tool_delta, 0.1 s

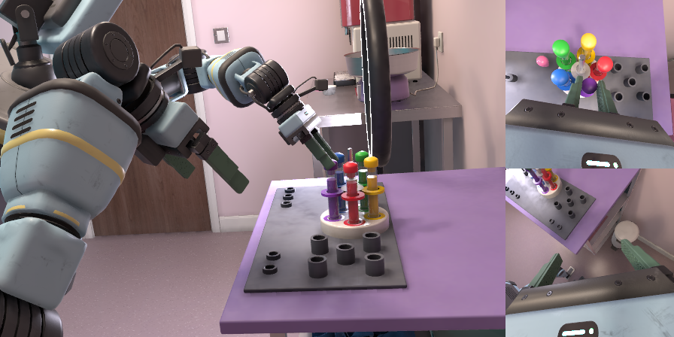R -78 204 740, 48 79 39, 63 0 -77, 110. L 126 322 1180, 55 82 -19, -33 0 -95, 27. Camera 482, -3 26 96, 99 11 0

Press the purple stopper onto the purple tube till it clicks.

R501501502500500500500 L492498511500496499492
